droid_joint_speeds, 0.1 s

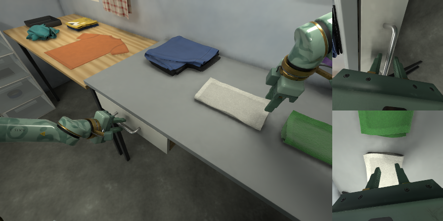R joints 116 22 -104 73 -112 93 113, 649 -136 914, 17 -1 -98, -98 1 -17, 40. L joints 49 81 -76 117 3 -26 -3, 505 357 739, 75 -22 -62, -59 18 -78, 32. Torso joints 211. Base. Head 22 46. Camera 198 30 1245, 64 26 -72, 38 -93 0

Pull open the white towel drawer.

[0.00, 0.00, 0.00, 0.00, 0.00, 0.00, 0.00, 0.63, 0.02, 0.00, 0.00, 0.00, 0.03, 0.00, -0.03, 1.00, 0.000, 0.000, 0.000, 0.00, 0.00, 0.00]
